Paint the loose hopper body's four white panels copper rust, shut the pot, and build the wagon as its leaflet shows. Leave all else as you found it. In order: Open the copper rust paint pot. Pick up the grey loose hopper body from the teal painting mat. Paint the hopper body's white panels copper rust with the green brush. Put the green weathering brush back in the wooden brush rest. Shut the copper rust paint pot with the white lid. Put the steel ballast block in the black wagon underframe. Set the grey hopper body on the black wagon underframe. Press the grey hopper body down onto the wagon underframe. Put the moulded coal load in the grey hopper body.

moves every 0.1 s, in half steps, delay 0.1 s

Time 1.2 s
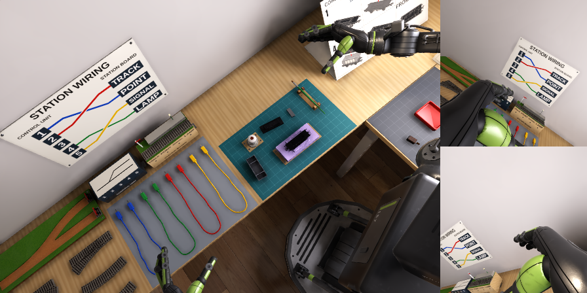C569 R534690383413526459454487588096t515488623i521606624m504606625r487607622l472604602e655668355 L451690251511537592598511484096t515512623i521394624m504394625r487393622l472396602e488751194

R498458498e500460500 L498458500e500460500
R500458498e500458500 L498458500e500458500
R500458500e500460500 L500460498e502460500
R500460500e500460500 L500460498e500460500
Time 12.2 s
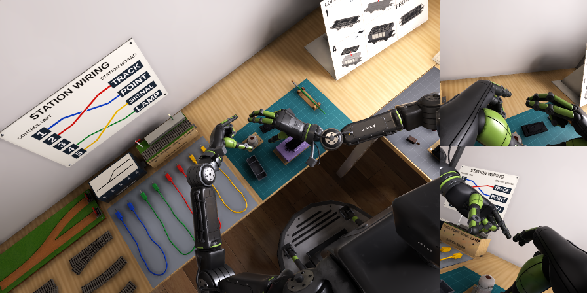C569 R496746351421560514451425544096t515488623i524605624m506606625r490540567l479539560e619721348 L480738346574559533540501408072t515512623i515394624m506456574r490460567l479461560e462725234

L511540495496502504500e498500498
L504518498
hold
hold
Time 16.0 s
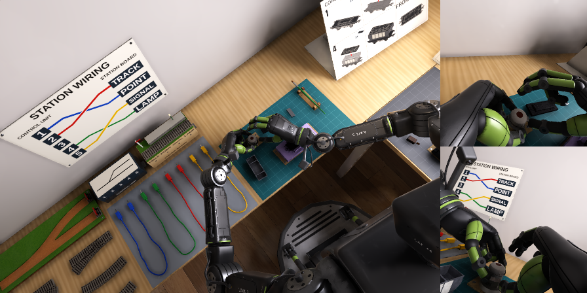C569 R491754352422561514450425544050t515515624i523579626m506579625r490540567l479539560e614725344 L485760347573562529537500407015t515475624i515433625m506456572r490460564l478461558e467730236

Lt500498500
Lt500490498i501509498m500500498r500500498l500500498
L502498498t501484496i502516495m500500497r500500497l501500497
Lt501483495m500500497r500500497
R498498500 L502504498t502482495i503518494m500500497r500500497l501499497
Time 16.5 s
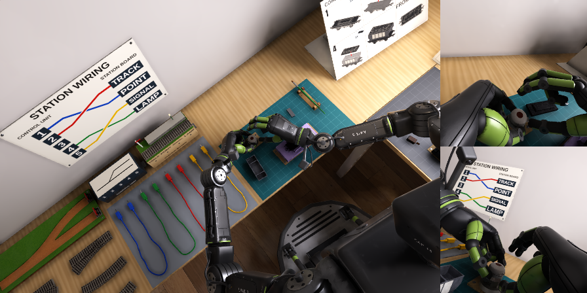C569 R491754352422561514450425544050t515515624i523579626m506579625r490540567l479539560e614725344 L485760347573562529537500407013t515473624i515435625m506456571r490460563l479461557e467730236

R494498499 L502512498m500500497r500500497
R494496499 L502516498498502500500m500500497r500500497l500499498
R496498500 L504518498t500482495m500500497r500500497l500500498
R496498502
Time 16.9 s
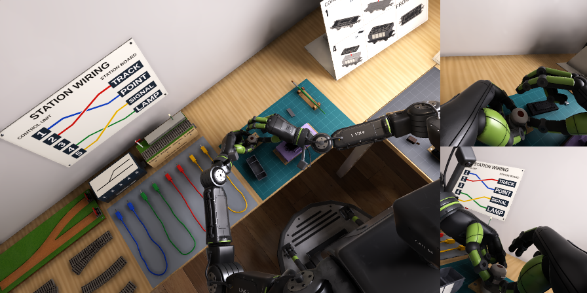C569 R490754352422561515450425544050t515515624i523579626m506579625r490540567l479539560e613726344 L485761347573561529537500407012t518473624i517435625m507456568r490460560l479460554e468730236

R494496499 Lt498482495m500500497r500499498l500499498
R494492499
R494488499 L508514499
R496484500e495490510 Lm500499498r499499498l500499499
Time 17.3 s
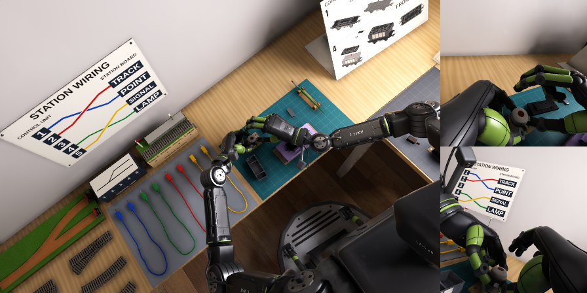C569 R489753352422561515450425544052t514513624i523579626m506579625r490540567l479539560e612726344 L485761348573561529537500407012t518473624i517436625m507456565r490459558l478459552e468730236

R496482500 L508514497
R498484500t502505500
R502484500t503507500 Lt497482495i501516495r500498499
R510490501t504508500 L506510497
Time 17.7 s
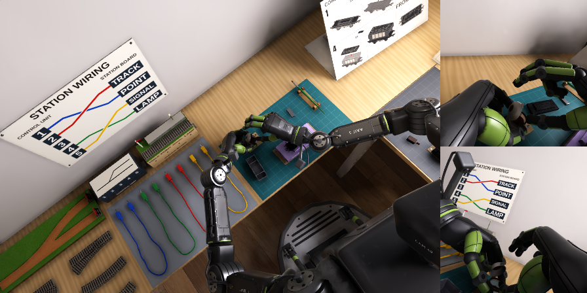C569 R488750352422561514450425544053t513511624i523579626m506579625r490540567l479539560e611724346 L485761348573561529537500407013t518473624i517436625m507455563r490458556l478458551e468730236

R518496502 L504506496
R522496500t500501500 L504504496
R520496500t499498500 L502500496
R514496499
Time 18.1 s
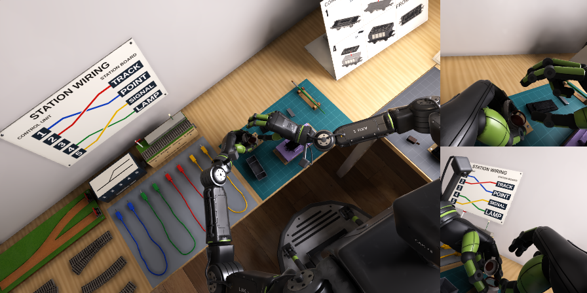C569 R491749352422561514450425544048t516517624i523579626m506579625r490540567l479539560e614723346 L485760348573562529537500407013t516473624i516435625m507455563r490457556l478458551e467730236

hold
hold
L502502498
hold
hold
R500498498
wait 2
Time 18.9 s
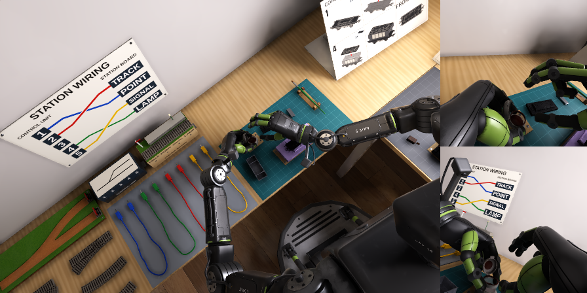C569 R492749352422561514450425544050t515515624i523579626m506579625r490540567l479539560e616723347 L485760348573562528537499407013t515473624i516435625m507455563r490457556l478458551e467730236

R500498500
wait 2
R512480503503492494500m500499500 Lt500491498i501509498
R522464506505484488500t500501500i500499500r500500499 Lt500499500i500501500
R521464510508478483500 Lt500502500i500498500
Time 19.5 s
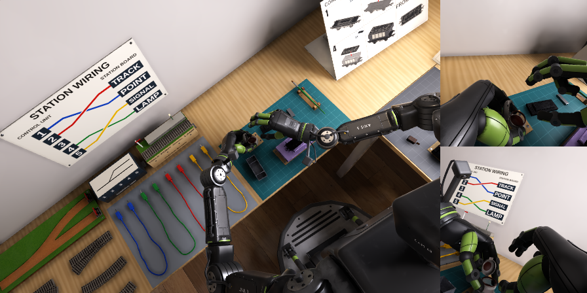C569 R494746352423563512446426541050t515515624i523579626m506579625r490540567l479539560e616721348 L485760347573562528537499407013t516473624i515435625m507455563r490457556l478458551e467730236

R513476509510474479500 L502500498t500501500i500500499
R511478511510472479500i500499500m500499500 Lt500502500i500498500
R511478511508472479500 L500494498t500501500i500499500
R515476513508472477500t500506499i500497499m500497499l500500499 L491478493t500511500i500488501m500501504r500502504l501502502
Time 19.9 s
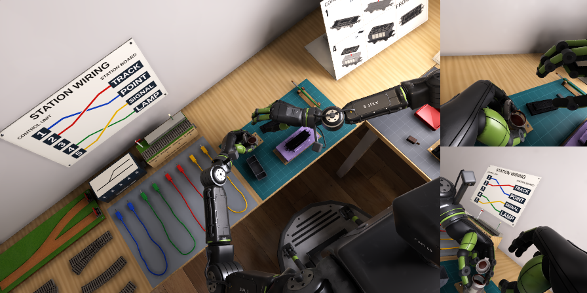C569 R497742354432573503429433524048t516515624i523578626m506578625r490540566l479539560e619707358 L485761347573562528537499407017t516476624i515432625m507455563r490457556l478458551e467730236

R518476518510474477500t499500500i500499500m501500500 L481460490t500506500i500493500m500502507l500501503
R522474520510474477500t500506500i500497500m500497500 L477452488t500510500i500489500m500502507r500502507l500502505
R528474525508472477500t500501500 L477452486500500502500t500504500i500496500m500500506
R535476531508472477500t500505500 L474458473495498512500t500508500i500492500m500499504r500500504
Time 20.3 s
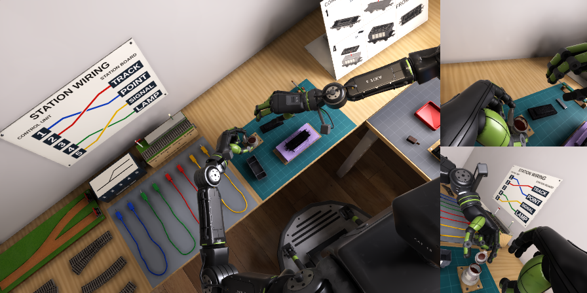C569 R501738358446584496416446504041t515520624i523576625m506576625r490540566l479539559e618686366 L481753345573562528537499407030t516485624i515422625m507458570r490459562l478460555e464727234

R541478536510474477500t500501500i500498500m500498500 L473464463490496523500t500504500i500496500m500499503r500500502l501500502
R545482538510474479500t500505500i500497500m500498500 L478470456487498531500t500507500i500493500r500500502
R548488541508472479500t500501500i500497500m500497500e500460500 L484474452485498533500l501500502
R552498543508472477500t500504500e498474500 L492480455485498533500t500506500i500494500r500500501
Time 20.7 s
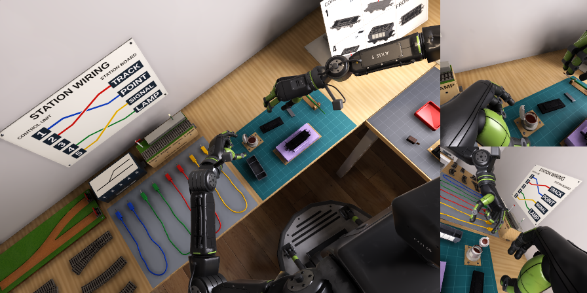C569 R511734366461592493410460483035t515523624i523572625m506573625r490540566l479539559e618669367 L475746337560577524539499408041t515492624i515414625m507457574r490459565l479461558e458721228

R554506545510474477500t500501500i500497500m500496500 L500484460485498533500t500505500i500495500l500500501
R558514548510474477500t500504500m500498500 L508488463485498533500t500506500i500495500l500500501
R560526548508472477500t499502500i500496500m500496500 L513492465485496533500t500505500i500495500
R560538548508472477500t500503500i500499500m500499500 L519494470485496533500t500505500i500495500
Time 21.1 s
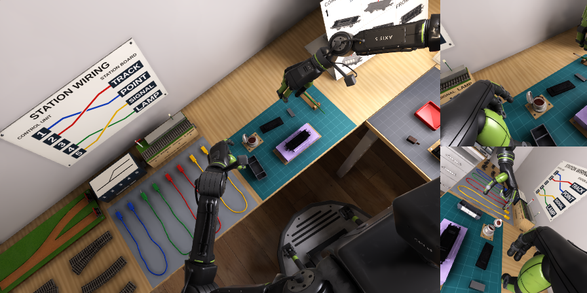C569 R523737377479597494410478462028t516526624i523569625m506569625r490540566l479539559e618665367 L474744328539591515541498409051t515499624i515408625m507456574r490459566l479461559e454715224

R558548546510472477500t500508498i500496499m500496499r500501498l500500498 L525498474485498533500t500505500i500495500
R552560541510474477500t500501500i500499500m500499500r500500501l500500501 L532502481485498533500t500505500i500496500
R545566536510476479500t500506498i500496499m500496499r500500499l500500499 L538506485485498533500t500505500i500495500
R528544521505484486500t500499500i500501500m500500501r500500501l501500501 L543510492485498533500t500504500
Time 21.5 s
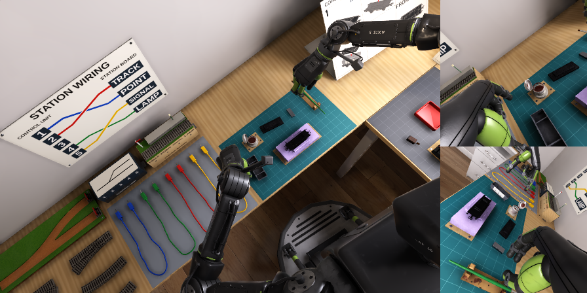C569 R535749387496600498418496444021t515531624i523566625m506566625r490540565l478539559e612668368 L479745323514599505544498410061t515505624i515401625m507456574r490459566l479461559e454716228

Rt500506498i500497499m500497499r500500499l501500499 L546512498485496533500t500505499i500495499e523522575
Rt500498501i500501501m500500501r500500501l500500501 L552514505485496535500i500497499
Rt500505499i500497500m500497499r500500499l500500499 L551516509485498531500
Rt501511497i499494499m500494498r500500497l500500497 L533510507490498519500
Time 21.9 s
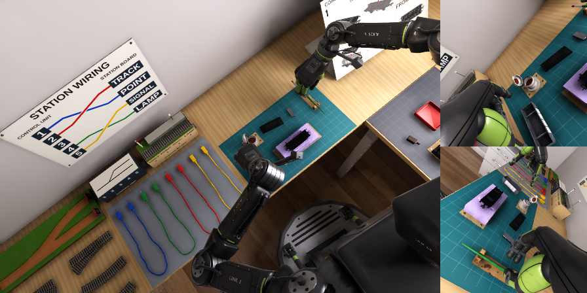C569 R538753389500600499420500440017t515533623i523565625m506564625r490540565l479539559e609671368 L488748323490599494547499412069t515511624i515397625m507456574r490459566l479461559e459721243

Rt500499501i500499500m500499500r500500501l500500501
Rt499492503m500503502 L500500498
Rt499490503i501503501m500504502r500500502l500500502
R500498498
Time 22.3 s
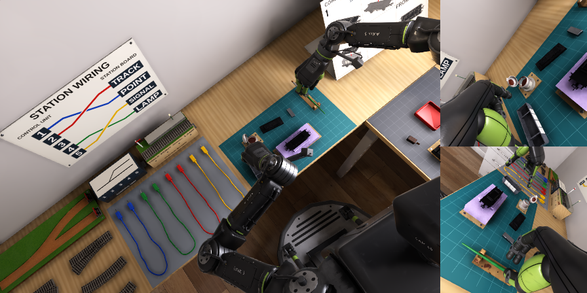C569 R538753389500600499420500440016t515532624i523563625m506564625r490540566l478539559e609671368 L490749324485598491548499412069t515511623i515398625m507456574r490459566l479461559e463723250

hold
L500498498
L500496496
hold
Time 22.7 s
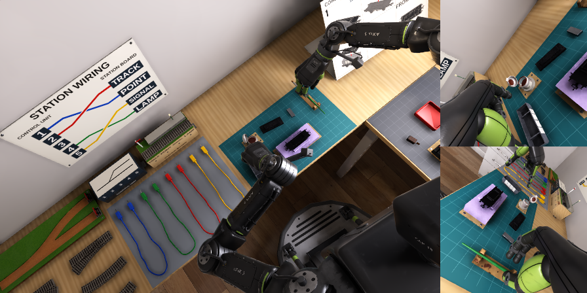C569 R538753389500600499420500440020t515530624i524564625m506564625r490540566l478539559e609671368 L491749324485598491548499412069t515511623i515398625m507456574r490459566l479461559e463723250

hold
hold
L498524498
L494546495500498500500
L492544495
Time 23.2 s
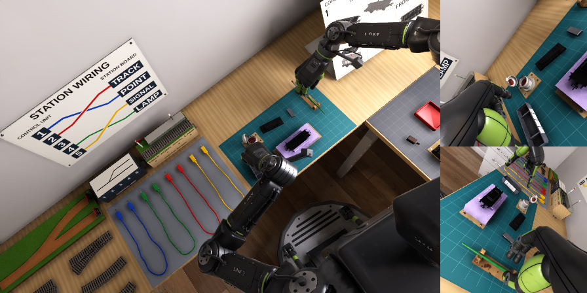C569 R538753389500600499420500440020t515530624i524564625m506564625r490540566l478539559e609671368 L490751323485598491548499412069t515511623i515398625m507456574r490459566l479461559e463723249

L494534495500498500500
L498526496
L500522496
L500512498
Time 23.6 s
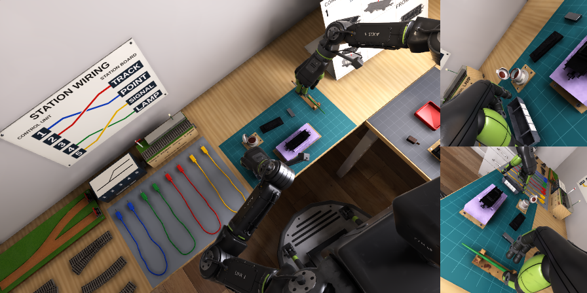C569 R538753389500600499420500440020t515530624i524564625m506564625r490540566l478539559e609671368 L489759323485598490549499413069t515511623i515398625m507456574r490459566l479461560e464725245

hold
hold
hold
Lt500496501i500505501
hold
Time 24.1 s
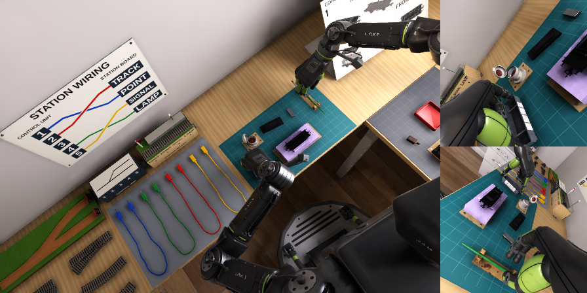C569 R538753389500600499420500440020t515530624i524564625m506564625r490540566l478539559e609671368 L489761323485598490549499413069t515511623i515398625m507456574r490459566l479461560e464726244

Lt500493501i500503500
Lt500496501i500496499
Lt500495501i500497499
Lt500492502i500503501m500500498r500500498l500500498
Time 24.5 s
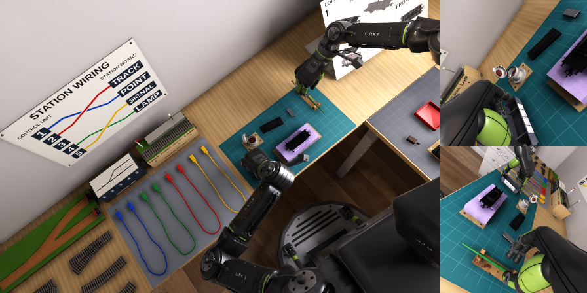C569 R538753389500600499420500440020t515530624i524564625m506564625r490540566l478539559e609671368 L489761323485598490549499413061t515507624i515404627m507456574r490459566l479461560e464726244

Lt500490502i500509502m500500497r500500497l501500497
Lm500500497
R503496494500490500500 L500492498m500500497r500500497l501499497
R507492489500476498500 L500482498m500500497r500500497
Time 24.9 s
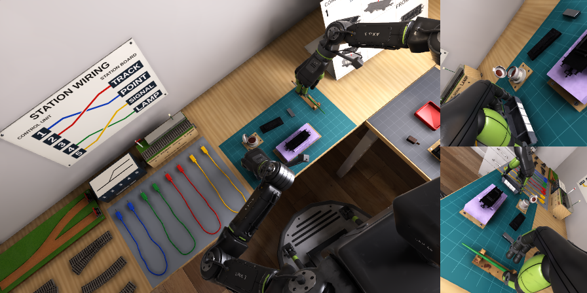C569 R538753389500600499420500440020t515530624i524564625m506564625r490540566l478539559e609671368 L489761323485598490549499413059t515504625i515405627m507456571r490459563l479461557e464726244

R509490485500466498500 L498466500m500500497l500500498
R512490483498464500500 L496446500502500498500m500500497r500500497l500500498e486480517
R512490483498462500500 L488440501507502493500
R511490485498462498500 L474450504516506483500m500500497r500499497l500499498
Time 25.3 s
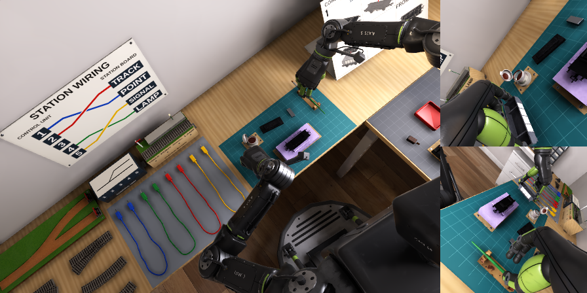C569 R540751386500600499435500424020t515530624i524564625m506564625r490540566l478539559e606672367 L489754323486599491549499413059t515504625i515405627m507456567r490460560l479460554e463724246

R509490485498462498500 L461458506522510478500
R508490483500462498500 L453458510522510476500
R509490485500462498500 L451456511523508474500m500499498r499499499l500499499
R509492487498462498500 L451456511525508474500
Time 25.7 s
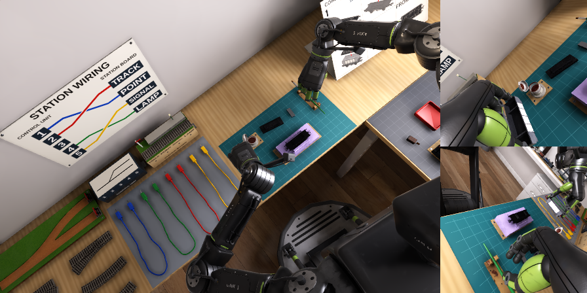C569 R542750383502600499460499408020t515530624i524564625m506564625r490540566l478539559e601672367 L482744325499600505544505410059t515504625i515405627m507456564r490459557l479459552e456718237

R509494489498464500500 L455460510524510476500
R507494489498464500500 L459464510524508476500r500499499l500500499
R507492491498462498500 L471474507520506482500
R507494491498462498500 L488486501511502491500
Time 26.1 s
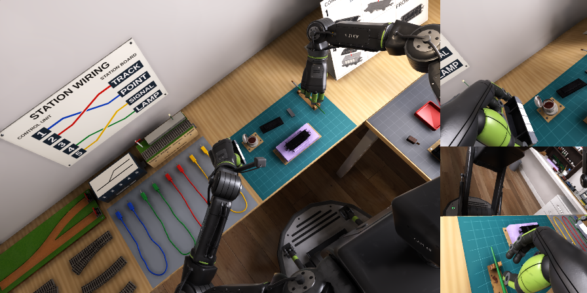C569 R543748381502600498487498401020t515530624i524564625m506564625r490540566l478539559e596672366 L473736329519596522540513409059t515504625i515405627m507455563r490458556l478458551e451710224

R507494493500464498500
R507496493500462498500 L502498500
R505494492498462500500 L502498500
R505496492498464500500
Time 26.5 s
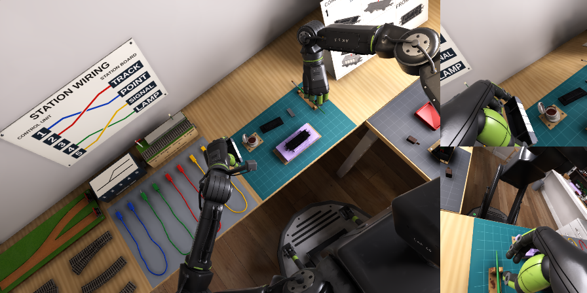C569 R544748380504600498516498401020t515530624i524564625m506564625r490540566l478539559e590672364 L471734329523594526539516409059t515504625i515405627m507455563r490457556l478458551e450709222

R505496494498464498500
R504496496500462498500
R504498496500462498500
R504496496498462498500
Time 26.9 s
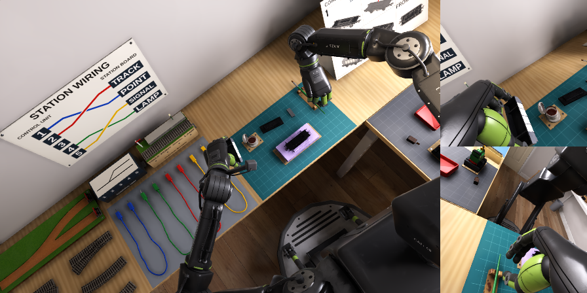C569 R545747379505600498543496410020t515530624i524564625m506564625r490540566l478539559e585672363 L471734329523594526539516409059t515504625i515405627m507455563r490457556l478458551e450709222

R502498498498462500500e477492490
R502498498498462500500
R500498498500464498500
R500498500500464498500
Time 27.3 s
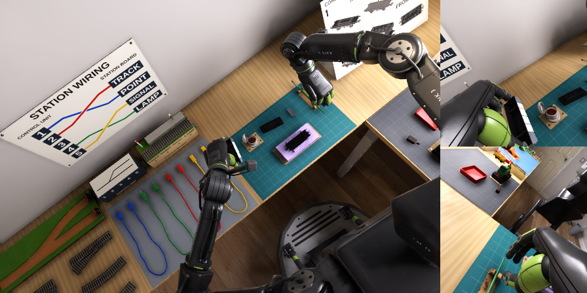C569 R545747379507600499569495428020t515530624i524564625m506564625r490540566l478539559e579670361 L471734329523594526539516409059t515504625i515405627m507455563r490457556l478458551e450710222

R500500502498462500500
R500500502498462500500
R500500502498462500500
R498500504500462498500
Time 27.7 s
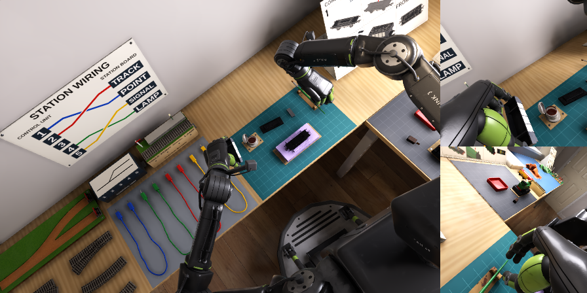C569 R545747379507600500585494447020t515530624i524564625m506564625r490540566l478539559e577669360 L471734329523594526539516409059t515504625i515405627m507455563r490457556l478458551e450709222

R497502506500462498500
R497502506498464500500
R497502506498464500500e498504500
R495502506500462500500
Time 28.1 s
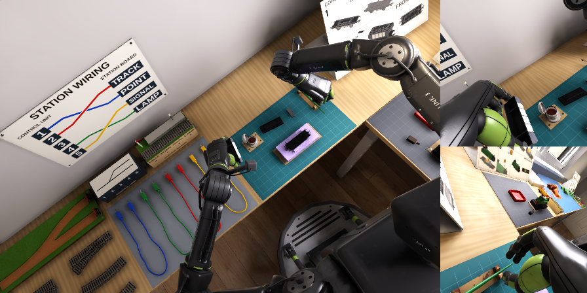C569 R544748380508600501596493473020t515530624i524564625m506564625r490540566l478539559e575668359 L471734329523594526539516409059t515504625i515405627m507455563r490457556l478458551e450709222

R495504508500462500500
R495502510500462498500
R495502510498464498500
R493504509498462500500e504504502
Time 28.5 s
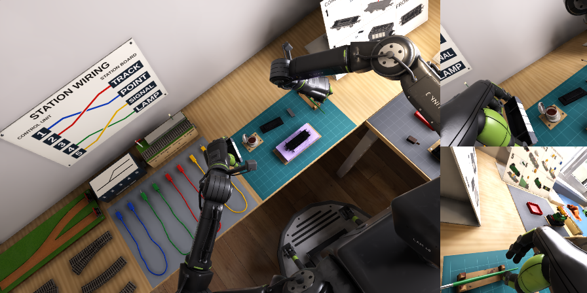C569 R542749382508600503600492501020t515530624i524564625m506564625r490540566l478539559e575668359 L471734329523594526539516409059t515504625i515405627m507455563r490457556l478458551e450709222

R493506511500462500500e510510505
R495506512500464500500
R493506511498464500500
R491504513498462500500e510508505 Le500498502
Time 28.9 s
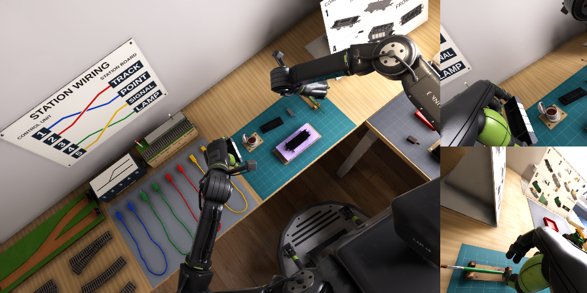C569 R540751385508600504595491530020t515530624i524564625m506564625r490540566l478539559e576668359 L471735329523594526539516409059t515504625i515405627m507455563r490457556l478458551e450709222

R493506515500462498500e509512507
R493506515500464498500e513514507 Lt500492501i500509501e500500500
R493506509500472500500e514512505
R500502504500486502500e510510505
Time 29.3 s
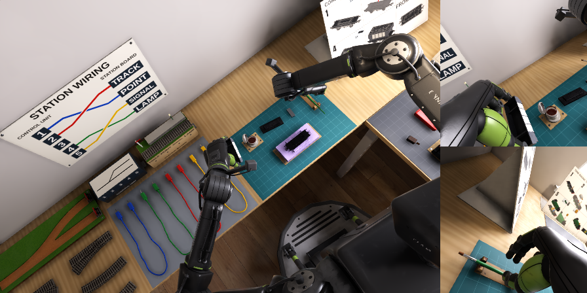C569 R538752388508600505583491555020t515530624i524564625m506564625r490540566l478539559e578670360 L471734329523594526539516409059t515504625i515405627m507455563r490457556l478458551e450709222

R502498500500496500500 Lt500490501
hold
hold
Li501509501
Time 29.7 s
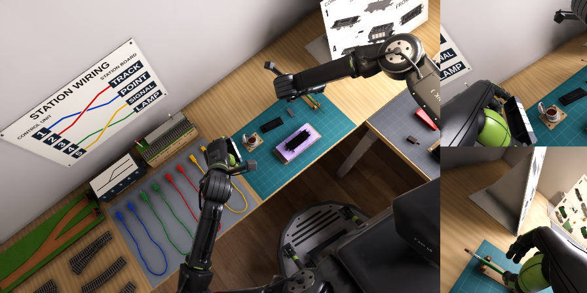C569 R537753389507600505579491560020t515530624i524564625m506564625r490540566l478539559e580671361 L471734329523594526539516409058t515503625i515406627m507455563r490457556l478458551e450709222

hold
R504498500 L504496500
hold
hold
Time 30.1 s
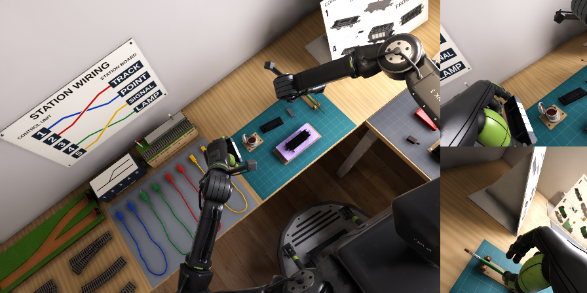C569 R537753389507600505579491560020t515530624i524564625m506564625r490540566l478539559e580671361 L471734329523594526539516409058t515503625i516406627m507455563r490457556l478458551e450709222

L504498498
hold
R502502498
R502522496498502502500
R503542494
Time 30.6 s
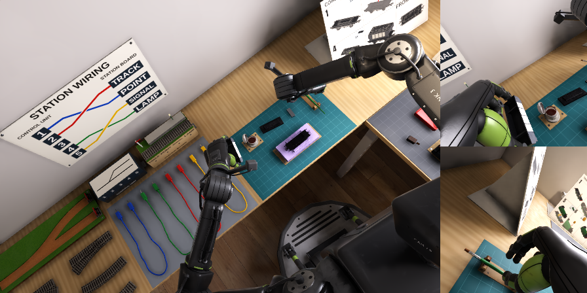C569 R537753389507600505579491560020t515530624i524564625m506564625r490540566l478539559e580671361 L471734329523594526539516409058t515503625i516406627m507455563r490457556l478458551e450709222

R502540496500502502500
R502528498
R502514498
hold
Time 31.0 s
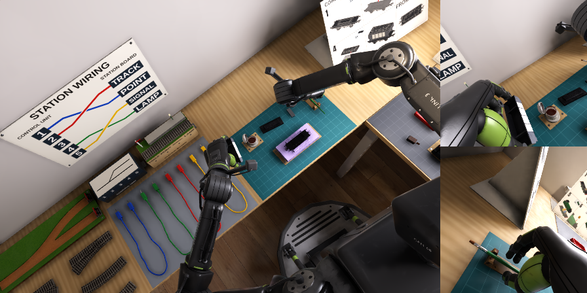C569 R537761388506600504580492559020t515530624i524564625m506564625r490540566l478539559e578676360 L471734329523594526539516409058t515503625i516406627m507455563r490457556l478458551e450709222

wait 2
Rt500506500i500496500m500495500
hold
Rt500506500i500495500m500495500 Lt501491501i499509501
Rt500505500i500495500m500494500
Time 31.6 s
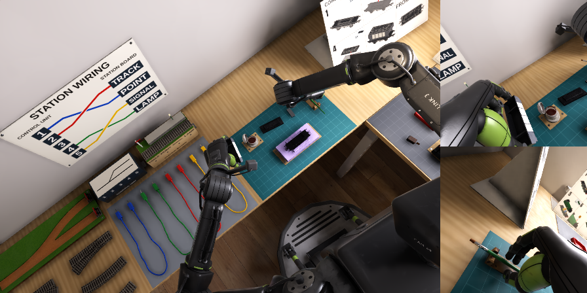C569 R537762388506600504580492559012t515534625i524561625m506561626r490540566l478539559e578677360 L471734329523594526539516409058t515503625i516406627m507455563r490457556l478458551e450709222

Rt500505500i500495500m500495500
Rt500505500i500495500m500494500
Rt500501499i500499500m500499499
Rt501506498i499498499m500497498
